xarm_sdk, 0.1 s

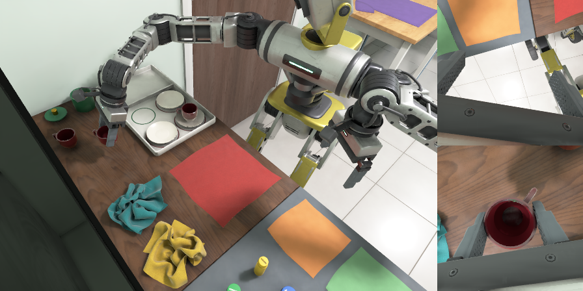R 550 -366 93, 35 -10 -93, -30 -95 0, 57. L 303 218 222, 0 0 -100, -63 -78 0, 110. Base. Camera 813 236 750, -53 -38 -76, -63 78 5
right.set_servo_cartesian([549.8, -366.4, 92.9, -179.7, -21.4, -17.4])
right.set_gripper_position(441)
left.set_servo_cartesian([303.1, 217.8, 222.2, -180.0, 0.2, -39.0])
left.set_gripper_position(850)
base.move(0.0, 0.0, 0.0)

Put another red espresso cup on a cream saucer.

right.set_servo_cartesian([512.4, -350.8, 94.9, -179.9, -20.9, -13.8])
right.set_gripper_position(411)
left.set_servo_cartesian([302.9, 217.9, 222.1, -179.9, 0.1, -39.0])
base.move(-0.2, 0.0, 0.0)
